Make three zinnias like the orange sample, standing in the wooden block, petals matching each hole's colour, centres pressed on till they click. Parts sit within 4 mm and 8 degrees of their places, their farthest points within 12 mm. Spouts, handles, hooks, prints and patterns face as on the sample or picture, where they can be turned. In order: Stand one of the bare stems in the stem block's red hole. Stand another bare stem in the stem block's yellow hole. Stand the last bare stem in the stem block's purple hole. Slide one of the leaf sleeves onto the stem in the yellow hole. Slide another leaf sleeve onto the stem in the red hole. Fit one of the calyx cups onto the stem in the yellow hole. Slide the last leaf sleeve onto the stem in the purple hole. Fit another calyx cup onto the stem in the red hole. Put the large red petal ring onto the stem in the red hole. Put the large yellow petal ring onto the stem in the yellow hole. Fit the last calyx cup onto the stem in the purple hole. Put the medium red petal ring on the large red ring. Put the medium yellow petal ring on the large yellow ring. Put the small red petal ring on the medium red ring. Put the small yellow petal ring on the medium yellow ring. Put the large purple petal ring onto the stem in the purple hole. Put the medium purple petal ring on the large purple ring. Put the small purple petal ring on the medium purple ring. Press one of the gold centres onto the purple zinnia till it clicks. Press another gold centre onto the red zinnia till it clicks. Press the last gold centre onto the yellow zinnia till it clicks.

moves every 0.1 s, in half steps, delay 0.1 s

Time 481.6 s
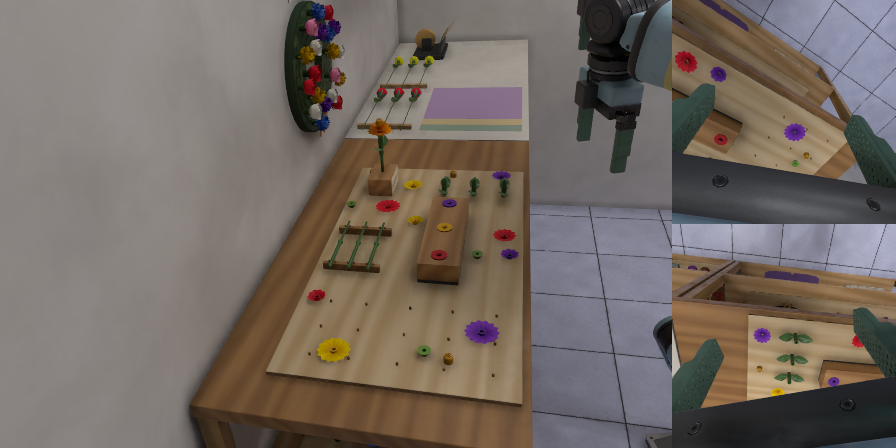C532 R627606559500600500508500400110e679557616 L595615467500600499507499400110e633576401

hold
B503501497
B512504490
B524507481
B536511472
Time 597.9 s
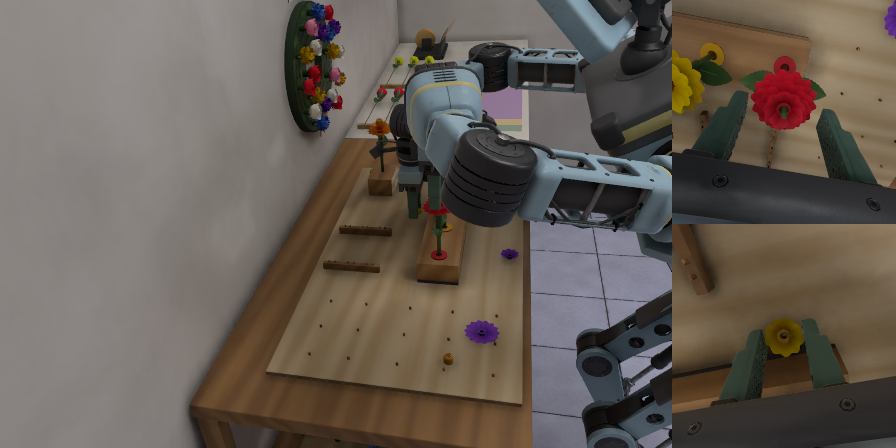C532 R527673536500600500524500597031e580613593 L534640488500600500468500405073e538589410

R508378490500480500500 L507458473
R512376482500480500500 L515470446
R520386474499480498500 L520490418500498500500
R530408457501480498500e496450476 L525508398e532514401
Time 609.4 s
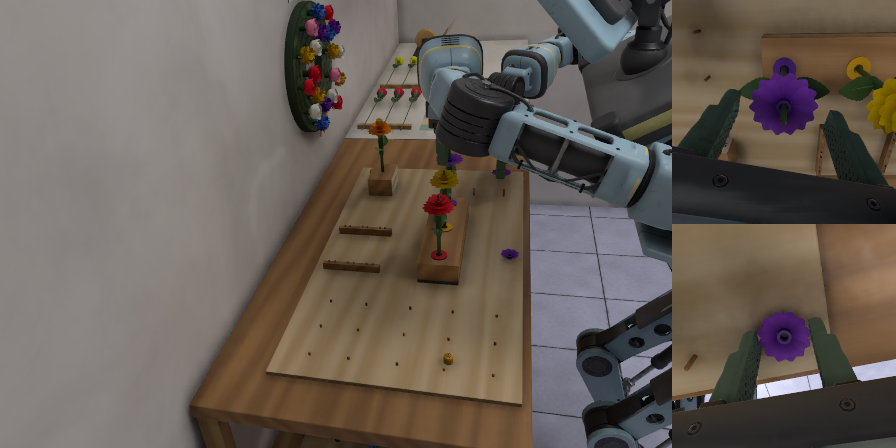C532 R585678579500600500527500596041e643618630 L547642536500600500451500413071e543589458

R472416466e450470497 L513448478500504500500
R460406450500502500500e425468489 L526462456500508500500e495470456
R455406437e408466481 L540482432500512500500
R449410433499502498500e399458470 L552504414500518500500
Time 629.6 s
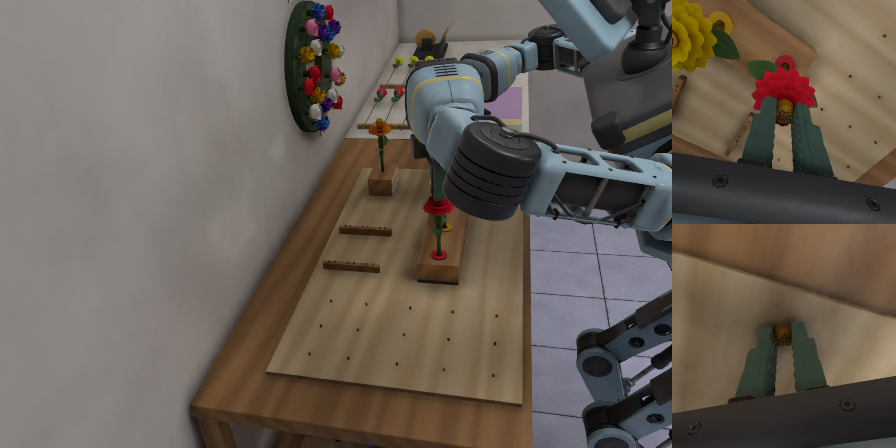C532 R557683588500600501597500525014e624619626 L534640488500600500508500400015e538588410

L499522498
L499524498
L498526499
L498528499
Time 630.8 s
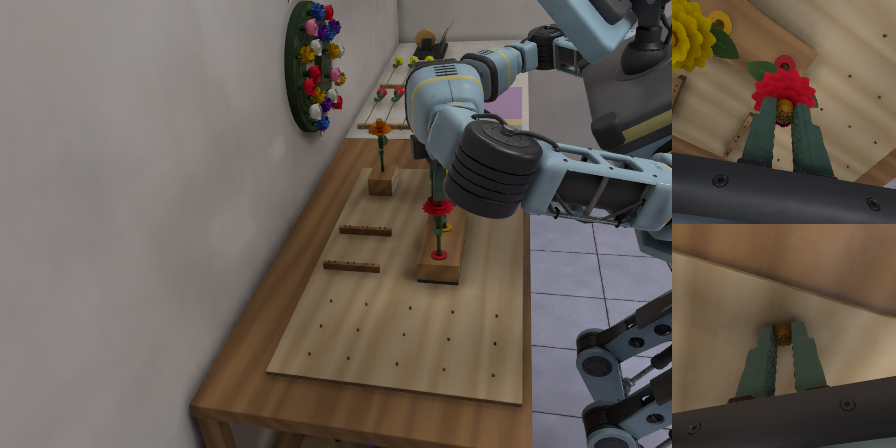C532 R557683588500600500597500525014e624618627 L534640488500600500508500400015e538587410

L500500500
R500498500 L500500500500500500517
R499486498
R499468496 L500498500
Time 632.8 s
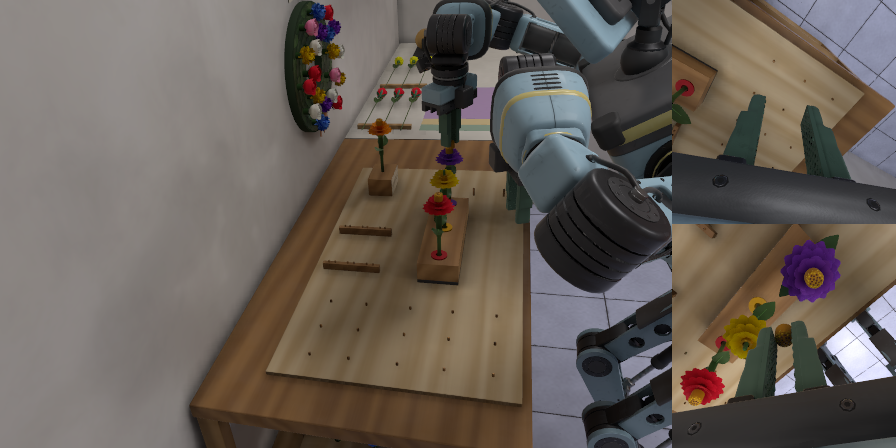C532 R544632518501600501574499568014e579592586 L559630449500600500508500400032e557587373

R490512445
R495508466501496502500
R496504485
hold
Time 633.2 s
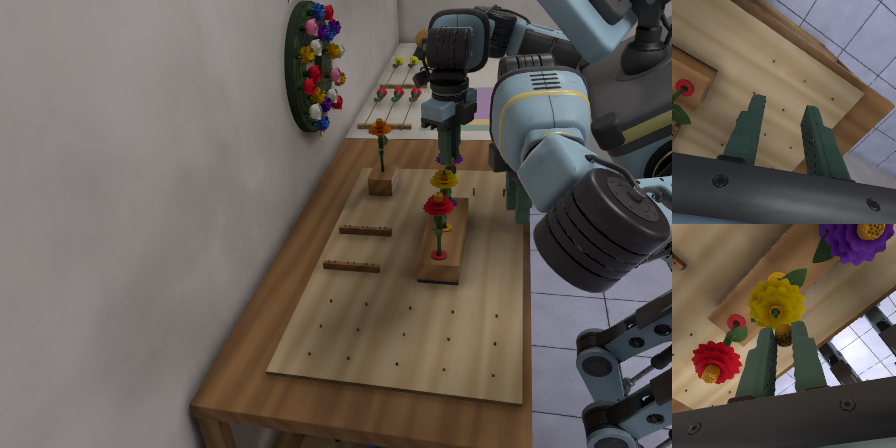C532 R542634510500600501571500570014e575592578 L559630450500600500508500400032e557587373

hold
hold
hold
R497500503
R491502506
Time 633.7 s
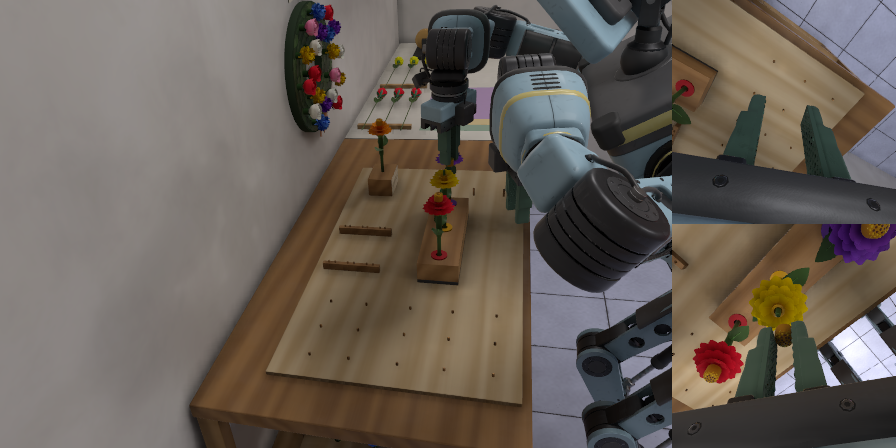C532 R542634510500600501571500570014e575593578 L559630450500600500508500400032e557587373

R489506507
R489510507e501502504
R493512504e501502502
R496512501e501502502
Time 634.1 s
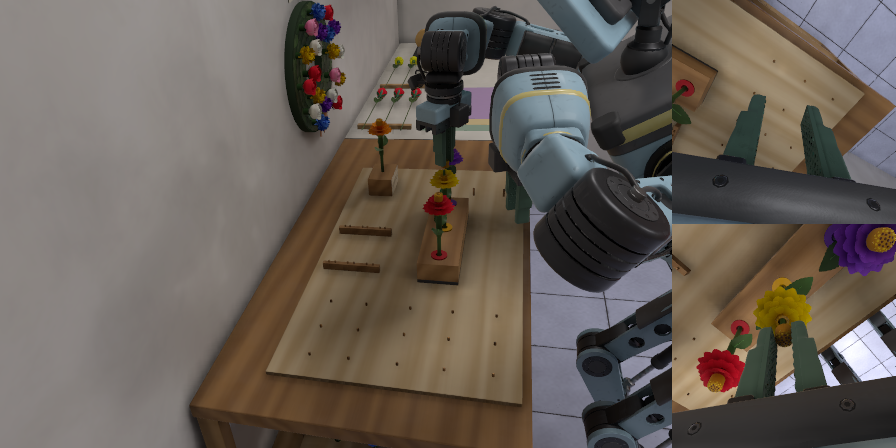C532 R540636511500600500571500570014e575593579 L559630450500600500508500400032e557587373

R499512498
R501510498
R501510498
R500510500
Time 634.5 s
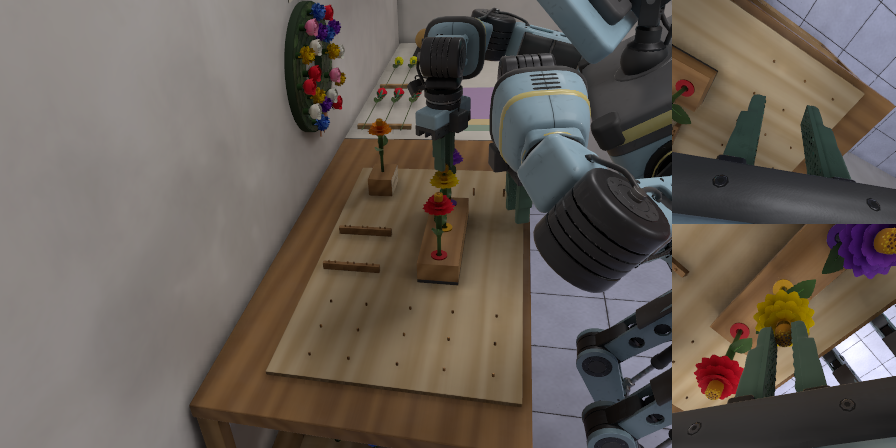C532 R540638511500600501571500570014e575594579 L559629450500600500508500400032e557587373

hold
hold
hold
hold
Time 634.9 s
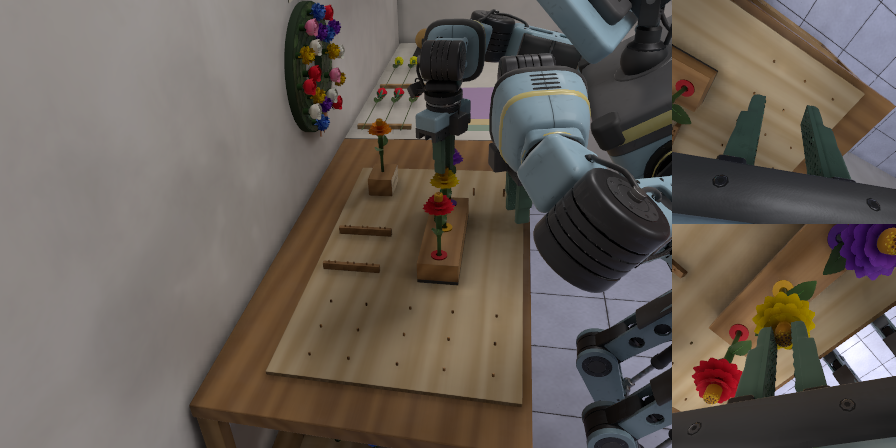C532 R540639511500600501571500570014e575595579 L559630450500600500508500400032e557587373

R500504500
R500508500
R500512500
R500516500
R501520502
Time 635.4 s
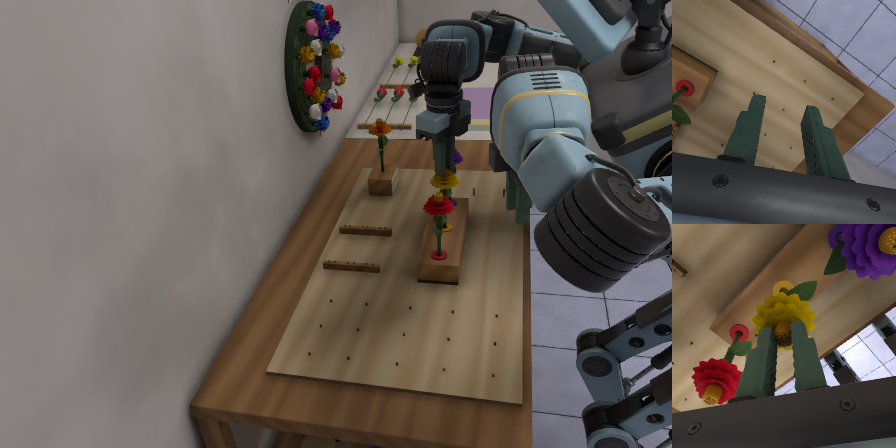C532 R540640511499600500571500570014e575595579 L559629450500600500508500400032e557587373

R501526502
R499530502
R499530502
hold
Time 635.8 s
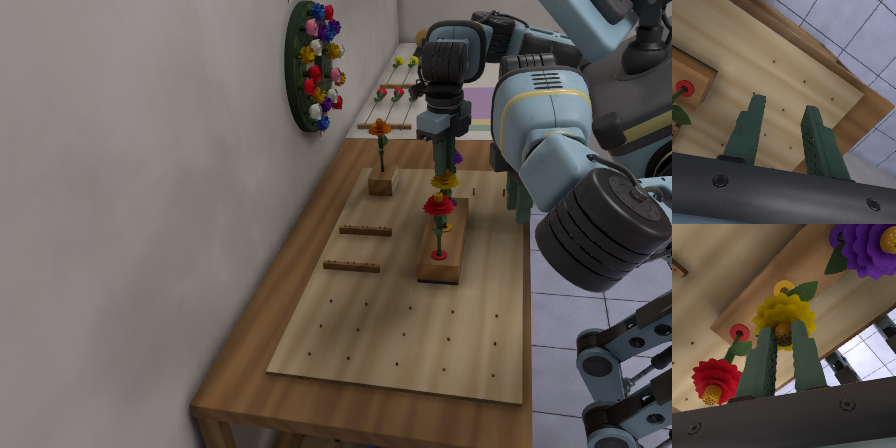C532 R540640511499600500571501570014e575596579 L559629450500600500508500400032e557587373

R501528502
R501520502
R501510502
R501506502
R501502502
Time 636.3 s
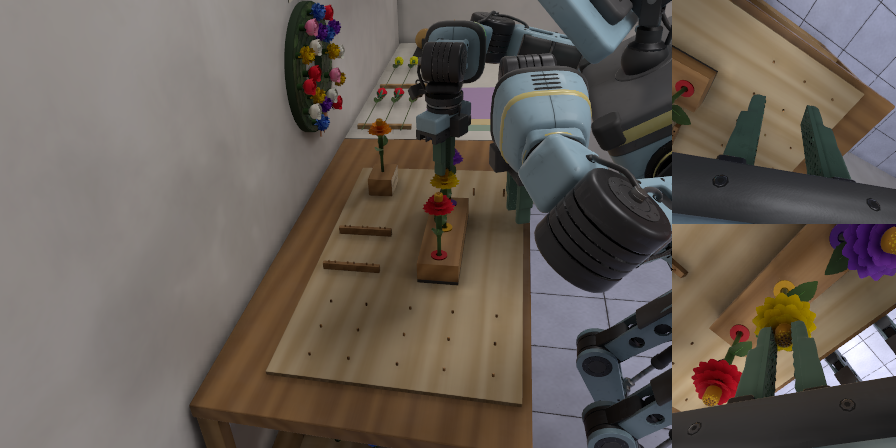C532 R540640511499600500571500570014e575596579 L559630450500600500508500400032e557587373

hold
hold
R500502500499500498518
hold
R500502500500500500500
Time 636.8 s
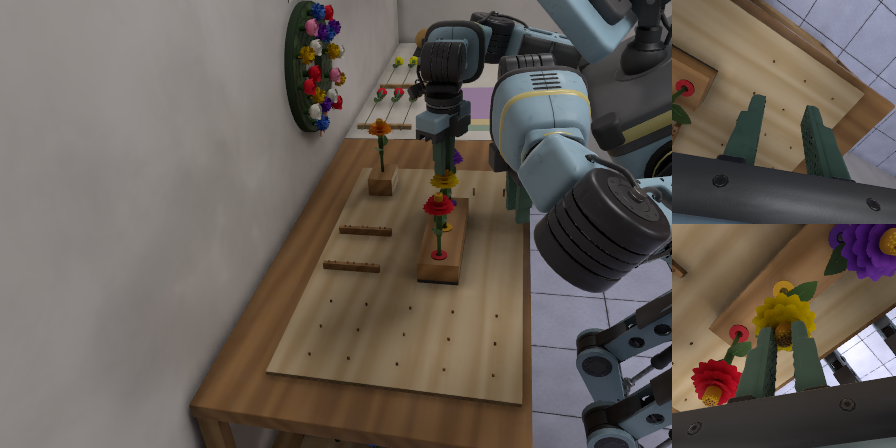C532 R540640511500600500571500570023e574596579 L559629450500600500508500400032e557587373

hold
R500498500
R500484500
R501470502
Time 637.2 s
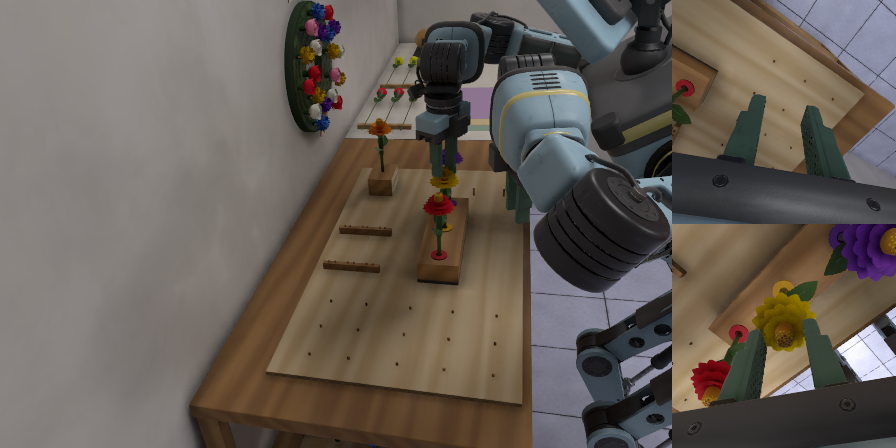C532 R540640511500600500571500570032e575596579 L559629450500600500508500400032e557587373

R506460515
R513458534e519476526
R525466566e533482554
R535476594e548494581
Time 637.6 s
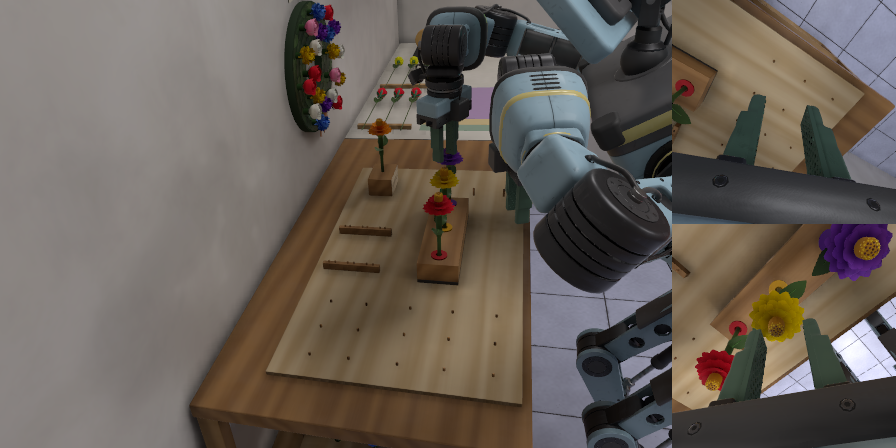C532 R542631516500600500571500570032e579591586 L559629450500600500508500400032e557587373

R539486612e559506592
R542494615e574498592
R544500615e585496589
R541500611e584502577
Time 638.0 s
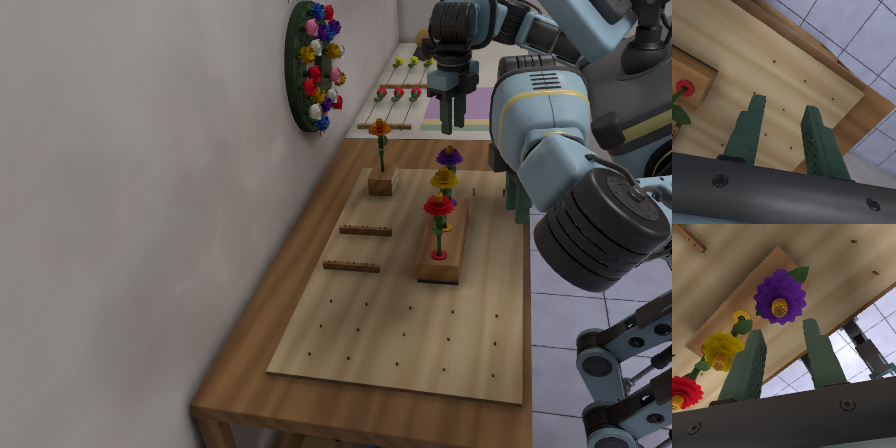C532 R551629541499600500571501570032e595591606 L559630450500600500508500400032e557587373

R536504598499500498500
R529504579
R520504555
R513502534
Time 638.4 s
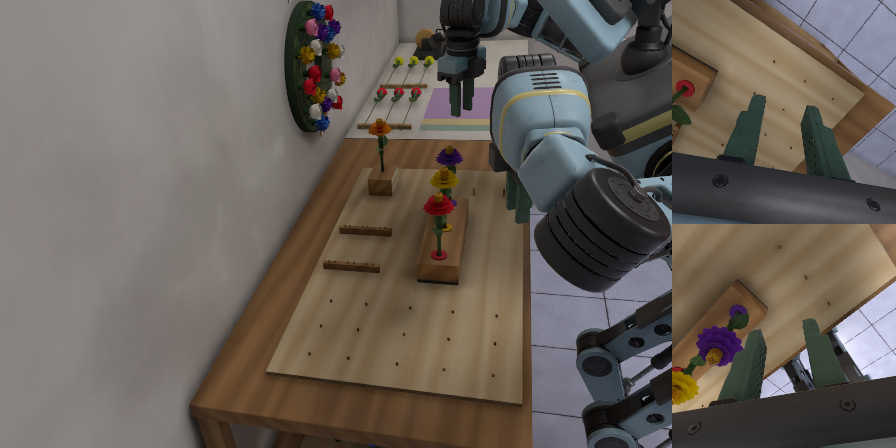C532 R558629561500600499571501570032e609595617 L559629450500600500508500400032e557587373

R506500515
R501500504
hold
hold
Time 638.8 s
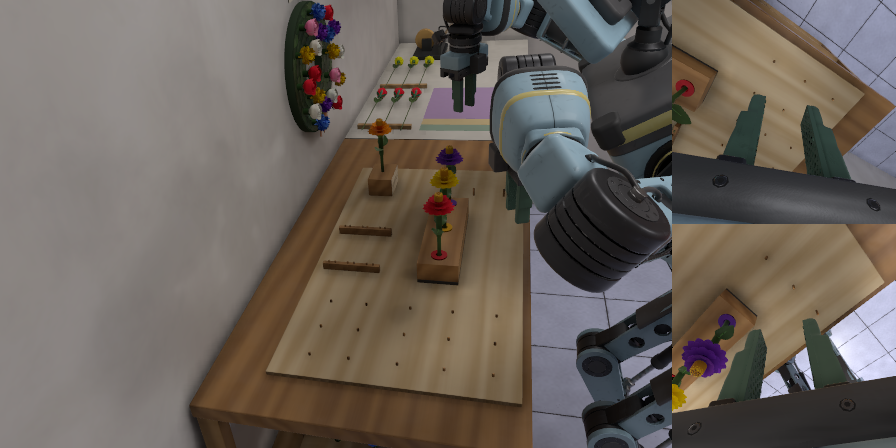C532 R559629564500600500571500570032e610595618 L559630450500600500508500400032e557587373

hold
hold
hold
hold
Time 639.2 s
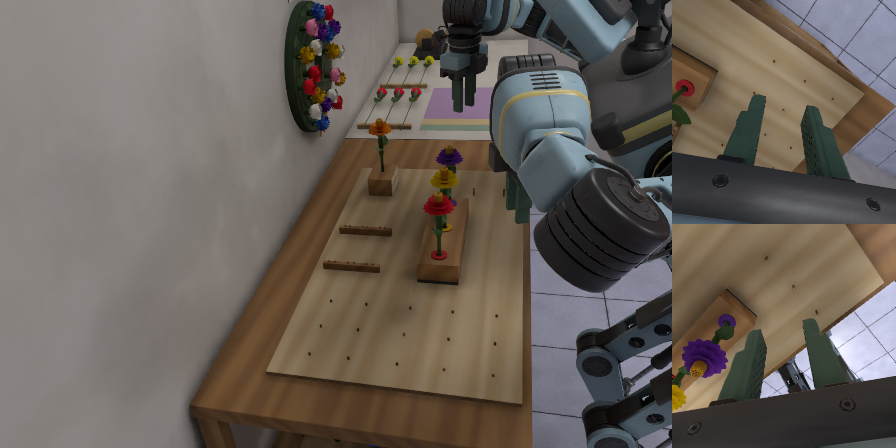C532 R559629564500600500571500570032e610595618 L559630450500600500508500400032e557587373

hold
hold
hold
hold
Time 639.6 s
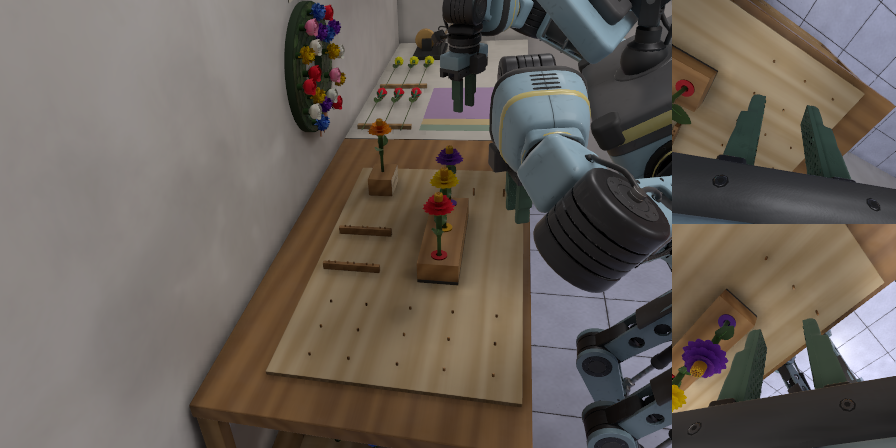C532 R559629564500600500571500570032e610595618 L559630450500600500508500400032e557587373

done
